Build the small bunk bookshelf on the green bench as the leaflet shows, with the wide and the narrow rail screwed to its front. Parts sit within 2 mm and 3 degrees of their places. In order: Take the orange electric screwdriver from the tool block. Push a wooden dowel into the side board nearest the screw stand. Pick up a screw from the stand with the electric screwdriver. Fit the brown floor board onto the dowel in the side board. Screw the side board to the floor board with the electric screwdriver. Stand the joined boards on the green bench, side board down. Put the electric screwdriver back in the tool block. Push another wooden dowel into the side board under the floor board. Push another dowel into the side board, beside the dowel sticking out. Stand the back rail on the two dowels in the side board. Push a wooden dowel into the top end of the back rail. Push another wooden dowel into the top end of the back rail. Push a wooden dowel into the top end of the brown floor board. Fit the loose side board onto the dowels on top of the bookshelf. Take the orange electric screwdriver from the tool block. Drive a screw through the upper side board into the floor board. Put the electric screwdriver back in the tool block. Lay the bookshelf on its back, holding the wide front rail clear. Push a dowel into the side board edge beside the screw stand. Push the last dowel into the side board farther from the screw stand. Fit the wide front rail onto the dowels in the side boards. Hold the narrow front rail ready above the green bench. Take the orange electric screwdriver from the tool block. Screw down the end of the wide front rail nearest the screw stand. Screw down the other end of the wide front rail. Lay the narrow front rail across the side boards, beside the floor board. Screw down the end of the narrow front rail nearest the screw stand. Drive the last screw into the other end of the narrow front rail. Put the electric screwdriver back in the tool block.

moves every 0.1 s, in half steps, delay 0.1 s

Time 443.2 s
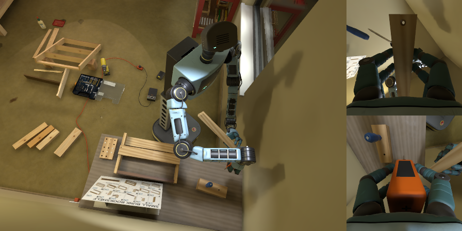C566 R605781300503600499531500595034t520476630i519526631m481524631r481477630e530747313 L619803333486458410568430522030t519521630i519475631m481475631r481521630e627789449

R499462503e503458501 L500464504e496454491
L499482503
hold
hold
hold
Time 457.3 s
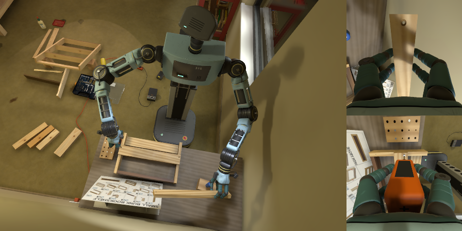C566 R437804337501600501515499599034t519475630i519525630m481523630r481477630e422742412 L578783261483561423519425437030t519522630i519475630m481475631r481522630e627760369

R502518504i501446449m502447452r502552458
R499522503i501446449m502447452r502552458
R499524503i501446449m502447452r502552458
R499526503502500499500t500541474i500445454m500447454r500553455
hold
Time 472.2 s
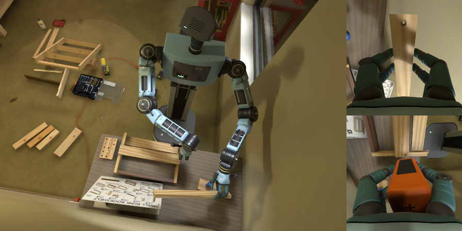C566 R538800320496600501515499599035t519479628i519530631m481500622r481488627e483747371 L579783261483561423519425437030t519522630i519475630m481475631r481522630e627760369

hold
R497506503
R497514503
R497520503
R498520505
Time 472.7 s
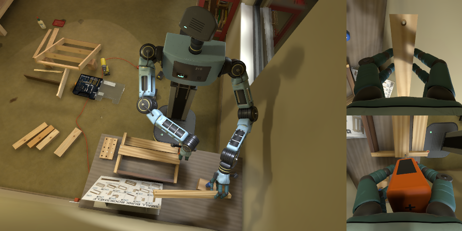C566 R538803320496600502515499599035t519479628i519530631m481500622r481488627e483748372 L579783261483561423519425437030t519522630i519475630m481475631r481522630e627760369

R498516505
R497512503
hold
hold
hold
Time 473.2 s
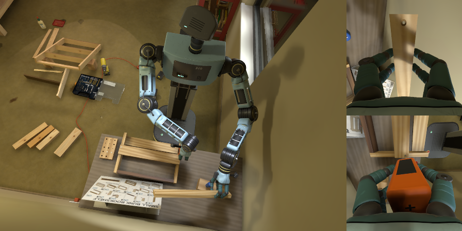C566 R538804321496600501515499599035t519479628i519529631m481500622r481488627e483749372 L579783262483561423519425437030t519522630i519475630m481475631r481522630e627760369

hold
R497508503
hold
R497510503t500537478m501474476
R497516503
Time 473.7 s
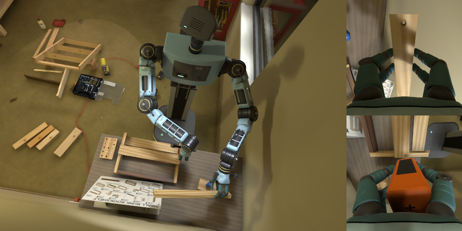C566 R538804320496600501515499599035t519479628i519530631m481500622r481488627e483749372 L579783262483561423519425437030t519522630i519475630m481475631r481522630e627760369

R497520503
R495522504
R494524502i500441453m500474475
R494524502
R496524502
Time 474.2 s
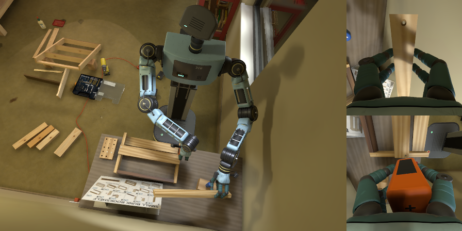C566 R538805321496600501515500599035t519479628i519530630m481499621r481488627e484749372 L579783262483561423519425437030t519522630i519475630m481475631r481522630e627760369

R496524502
R494524502
R494526502
hold
hold
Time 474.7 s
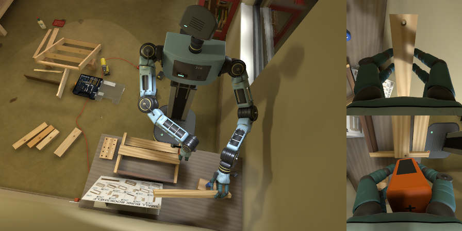C566 R538805321496600501515500599035t519479628i519530630m481499621r481488627e484749372 L579783262483561423519425437030t519522630i519475630m481475631r481522630e627760369

hold
R494524502
R495526504
hold
hold
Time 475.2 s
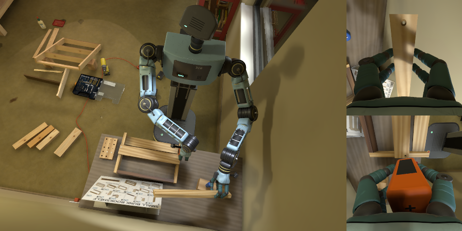C566 R538806321496600501514500599035t519479628i519530630m481499621r481488627e484749372 L579783262483561423519425437030t519522630i519475630m481475631r481522630e627760369

R494524502
R494526502
hold
hold
R494526502
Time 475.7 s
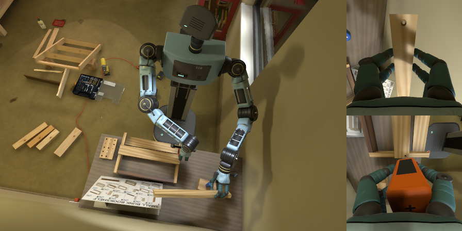C566 R538806321496600501514500599035t519479628i519530630m481499621r481488627e484749372 L579783262483561423519425437030t519522630i519475630m481475631r481522630e627760369

hold
R494526502
hold
R495526504
hold
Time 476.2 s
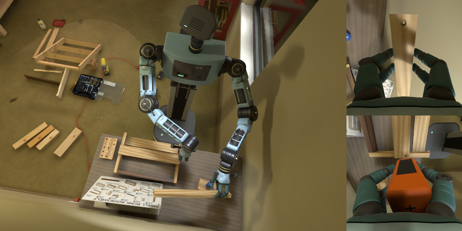C566 R538807320496600501514500599035t519479628i519530630m481499621r481488627e484749372 L579783262483561423519425437030t519522630i519475630m481475631r481522630e627760369

R495526504
R494526502
R494526502
R494526502
hold
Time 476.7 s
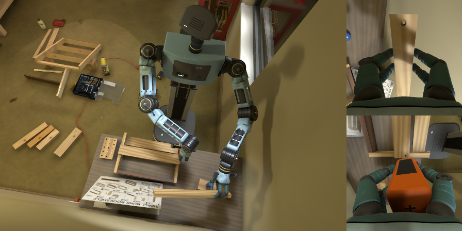C566 R538807320496600501514500599035t519479628i519530630m481499621r481488627e485749372 L579783262483561423519425437030t519522630i519475630m481475631r481522630e627760369

R494526502
R493526503
R493526503
R493526503
R494528502
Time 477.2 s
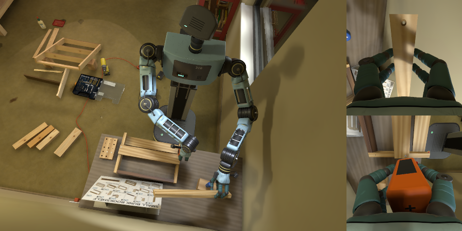C566 R538808320496600501514500599035t519479628i519530630m481499621r481488627e484749372 L579783262483561423519425437030t519522630i519475630m481475631r481522630e627760369

hold
hold
hold
hold
R495526504
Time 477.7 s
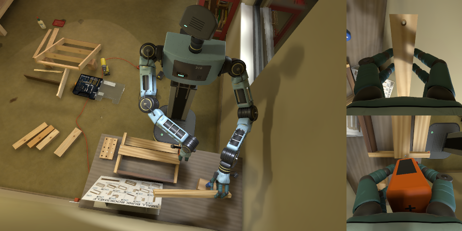C566 R538808320496600501514500599035t519479628i519530630m481499621r481488627e485750372 L579783262483561423519425437030t519522630i519475630m481475631r481522630e627760369

R495526504
R493528505
hold
R493526503
hold
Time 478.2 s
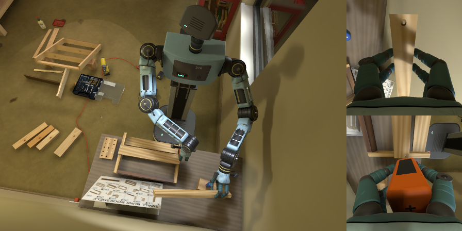C566 R538808321496600501513500599035t519479628i519530630m481499621r481488627e484750372 L579783262483561423519425437030t519522630i519475630m481475631r481522630e627760369

R494528500
hold
hold
R493528503
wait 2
Lt499461478i501555448r501447453
hold
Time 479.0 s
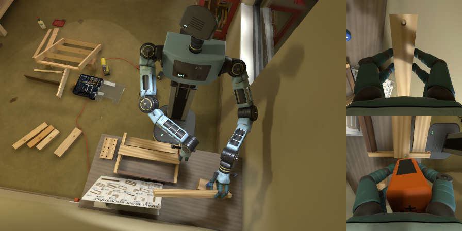C566 R538808320496600501513500599035t519479628i519530630m481499621r481488627e485750372 L579783262483561423519425437030t519522630i519475630m481475631r481522630e627760369

hold
R493504503
R493480503500508500500
R492456501500510500500
R495438504
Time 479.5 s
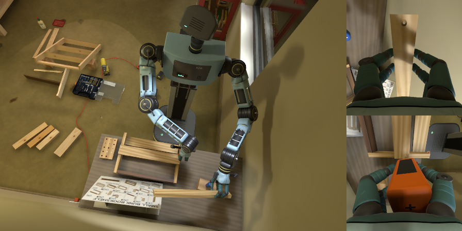C566 R537807320496600501515499599035t519479628i519530630m481498621r481488627e483749372 L579784261483561423519425437030t518522630i519476630m481475631r481522630e627760369

R497446508
hold
hold
hold
hold
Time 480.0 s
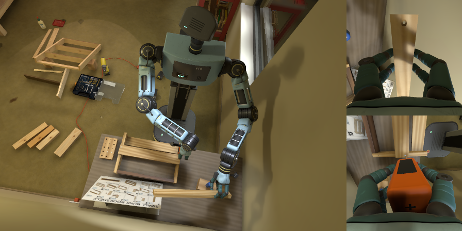C566 R537800321496600501517500599035t519479628i519530630m481498621r481488627e482747371 L579783262483561423519425437030t518522630i519476630m481475631r481522630e627760369

hold
hold
hold
hold
R498498505
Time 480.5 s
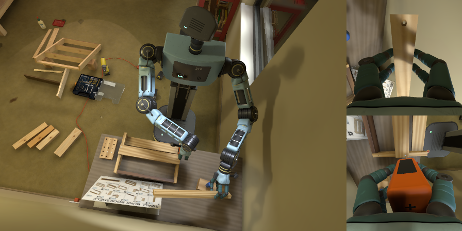C566 R537800320496600501517500599035t519479628i519530630m481498621r481488627e482747371 L579783261483561423519425437030t518522630i519476630m481475631r481522630e627760369

hold
hold
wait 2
B501497500
B505488499
B511475499
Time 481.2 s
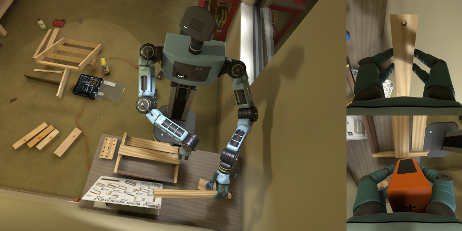C566 R536800320495600501517500598035t519479628i519530630m481498621r481488627e480747371 L578783261483561423520425437030t518522630i519476630m481475631r481522630e625760369

B516462498
R483500500501502497500t499536479m500475477 B519452497
B522446497
R495496504 B524443497
B523444497
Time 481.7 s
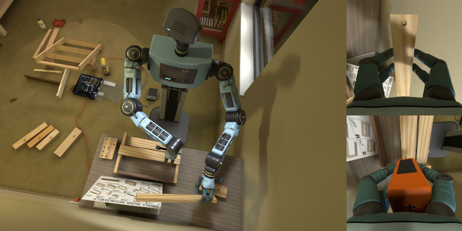C566 R506800313497600502519499598035t519479628i519530630m481498621r481488627e452747365 L547783253483561423518425436030t518522630i519476630m481475631r481522630e598760361

B521449497
B517458498
B513468498
B508480499
hold
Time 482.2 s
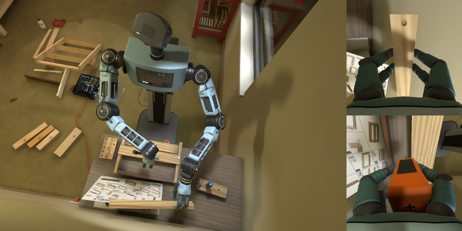C566 R484800308497600502520499598035t519479628i519530630m481498621r481488627e430747360 L525783248482561423518425436030t518522630i519476630m481475631r481522630e576760355

hold
hold
hold
hold
R490498502
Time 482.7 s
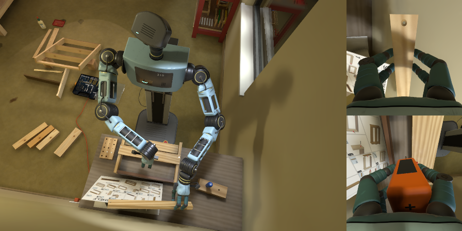C566 R486800308496600502520499598035t519479628i519530630m481498621r481488627e431747360 L527783248482561423518425436030t518522630i519476630m481475631r481522630e576760355

hold
hold
hold
hold
hold
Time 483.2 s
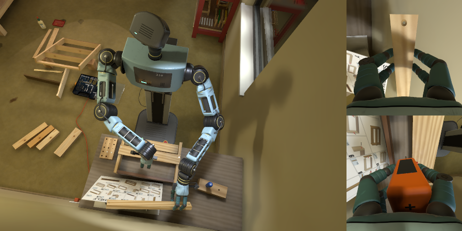C566 R485800308496600502520499598035t519479628i519530630m481498621r481488627e430747360 L526783248482561423518425436030t518522630i519476630m481475631r481522630e576760355

hold
R468498511
R439500520
R407502531500498500500
R388504537
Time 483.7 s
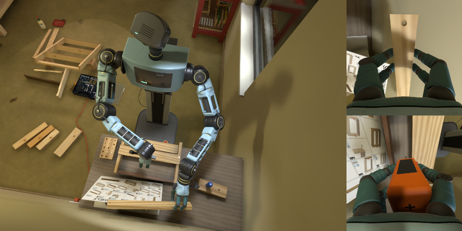C566 R479800310496600501520499598035t519479628i519530630m481498621r481488627e422749362 L526783248482561423518425436030t518522630i519476630m481475631r481522630e576760355

R376504540500496500500
R370504542
R370504542
R371506544
R373506543500498500500
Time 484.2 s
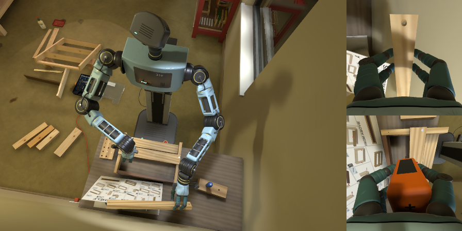C566 R453802318497600501518500598035t519479628i519530630m481498621r481488627e397751373 L525783248482561423518425436030t518522630i519476630m481475631r481522630e576760355

R374510545500496500500
R376514546
R382522544503496501500
R407534536
R437544526
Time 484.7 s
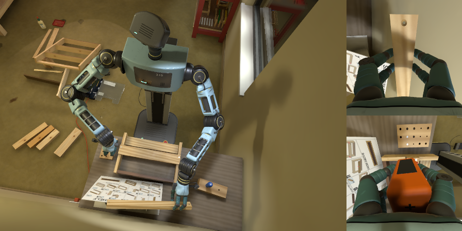C566 R427805327497600501515500599035t519479628i519530630m481498621r481488627e380748389 L525783248482561423518425436030t518522630i519476630m481475631r481522630e576760355

R469536515
hold
hold
hold
R502496504
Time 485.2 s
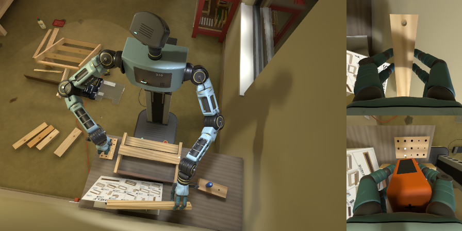C566 R421811329497600501515499599035t519479628i519530630m481498621r481488627e379749391 L525783248482561423518425436030t518522630i519476630m481475631r481522630e576760355

hold
hold
hold
R504496500
hold
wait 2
